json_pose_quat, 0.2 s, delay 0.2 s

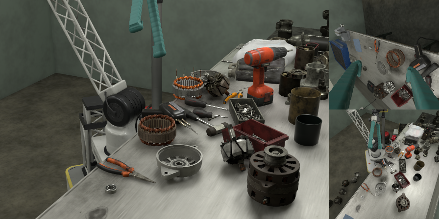R 457 -8 284, 76 -21 -62, -40 61 -69, 150. Camera 1947 -486 715, -86 31 -41, 34 94 0
{"arm": {"position": [0.457, -0.008, 0.284], "rotation": [0.341, -0.351, 0.829, -0.269], "gripper": 0.150}}

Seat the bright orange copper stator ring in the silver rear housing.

{"arm": {"position": [0.453, 0.014, 0.278], "rotation": [0.360, -0.253, 0.884, -0.161]}}
